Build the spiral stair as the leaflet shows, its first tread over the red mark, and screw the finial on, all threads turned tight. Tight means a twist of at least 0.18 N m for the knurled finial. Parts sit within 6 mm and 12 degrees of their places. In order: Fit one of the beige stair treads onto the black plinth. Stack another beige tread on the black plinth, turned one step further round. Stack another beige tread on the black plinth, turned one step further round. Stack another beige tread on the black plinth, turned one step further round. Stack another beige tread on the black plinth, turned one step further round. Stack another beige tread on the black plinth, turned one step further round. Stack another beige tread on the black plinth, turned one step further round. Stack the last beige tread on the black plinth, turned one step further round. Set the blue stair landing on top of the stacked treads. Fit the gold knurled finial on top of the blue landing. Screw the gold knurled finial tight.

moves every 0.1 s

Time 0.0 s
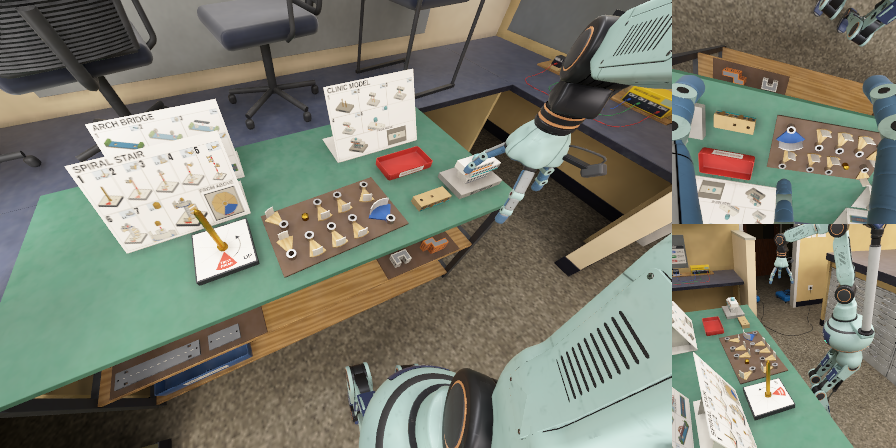C554 R590595340501600500401501487142t500418647i571541647m429541647e556508263

hold
B501502502
B505507508
B510514516
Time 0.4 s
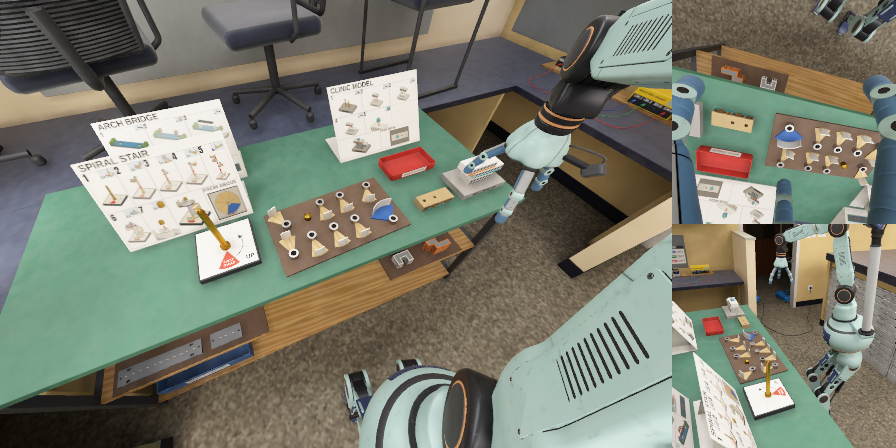C554 R590595340500600500401500487142t500418647i571541647m429541647e556508264

B515521524
B519526530
B521531534
B523533537
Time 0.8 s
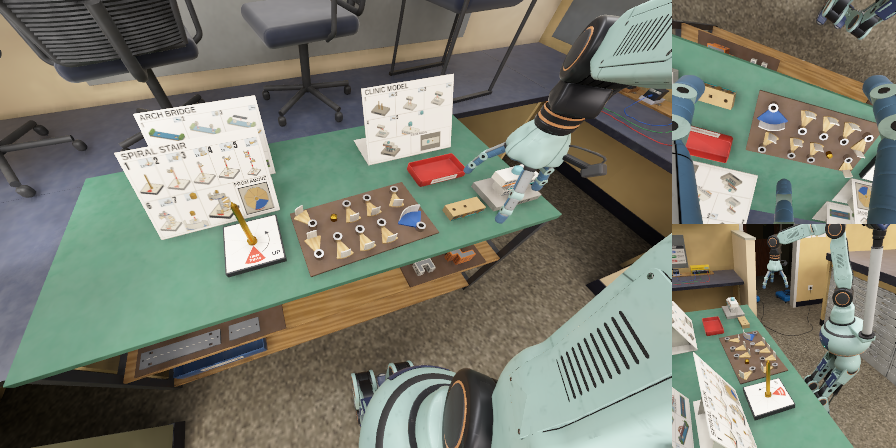C554 R590595340500600500401500487142t500418647i571541647m429541647e558508262

B523534538
B523534538
B522532536
B519527531
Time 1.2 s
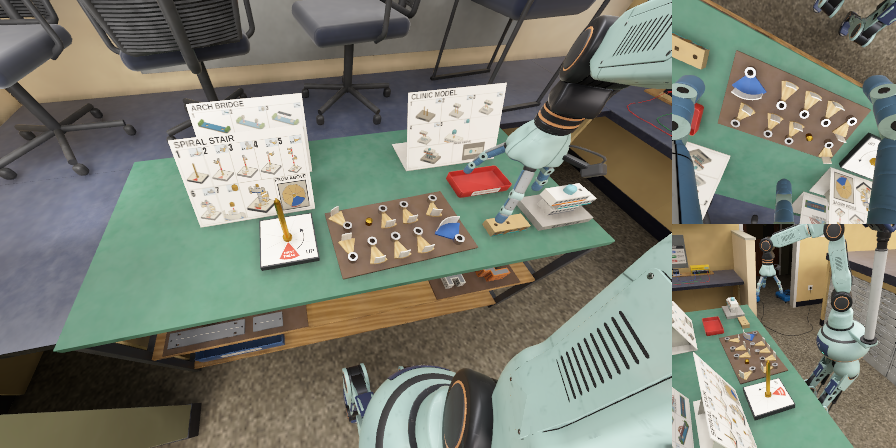C554 R591595340501600500401501487142t500418647i571541647m429541647e558508262

B515523526
B511516518
B507509511
hold
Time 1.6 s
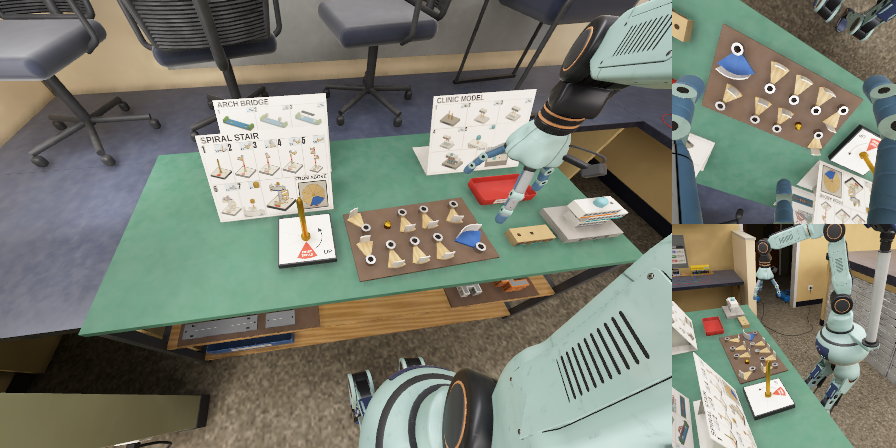C554 R591595340501600500401501487142t500418647i571541647m429541647e556508263

hold
hold
hold
hold
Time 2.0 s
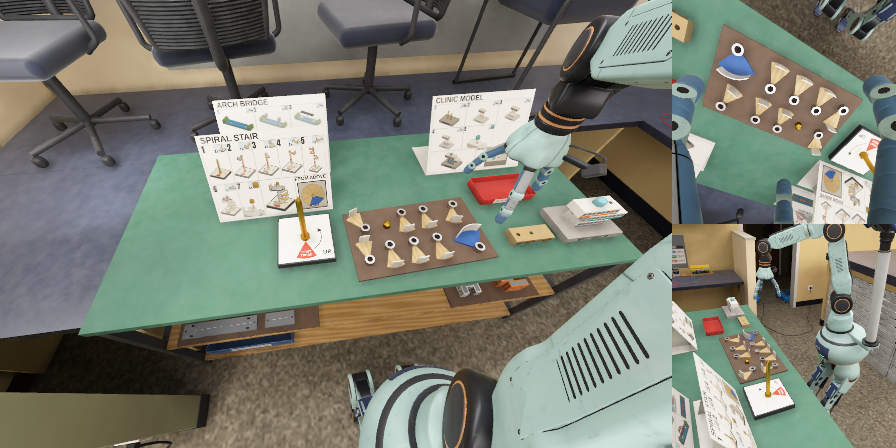C554 R590595340501600500401501487142t500418647i571541647m429541647e556508264

hold
hold
R495505501500503500500t500502500i498499500m502499500
R489511503500507500500t500512500i490494500m510494500
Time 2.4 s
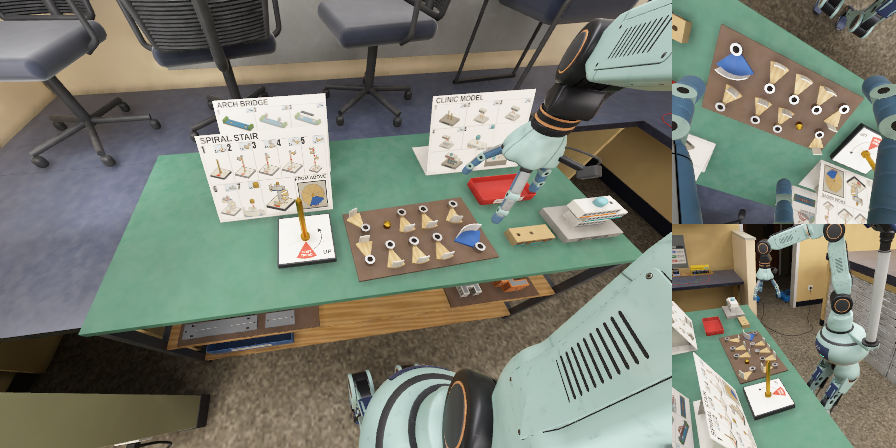C554 R589596340501600500400501491142t500420647i569540647m431540647e556508264

R484518505500511500500i490494500m510494500
R480523505500514500500t500510499i491495499m509495499
R476527506500517500500t500506499i491495499m509495499
R474528507500518500500t500505500i490495500m510495500
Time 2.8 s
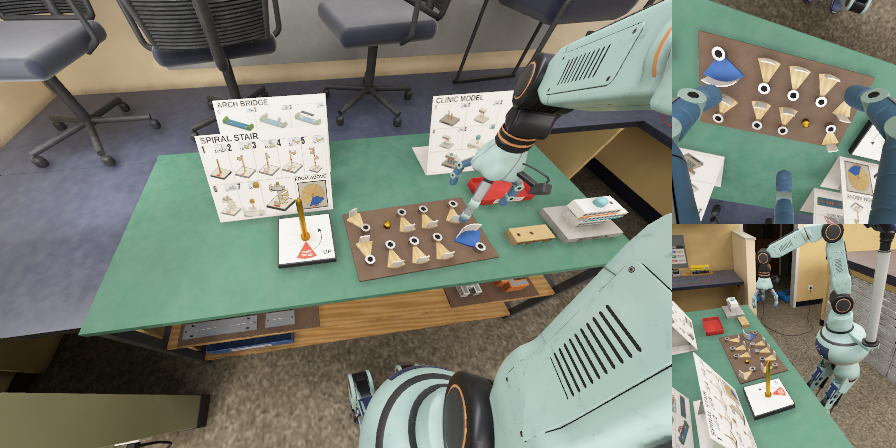C554 R579607343501600499401501514113t500434646i555532646m445532646e555509267

R473528507501518500500t500505500i489494500m511494500
R473528507501518501500t500507500i489494500m511494500
R473528507500519501500t500508500i490494500m510494500
R473528508500519501500t500509500i490494500m510494500
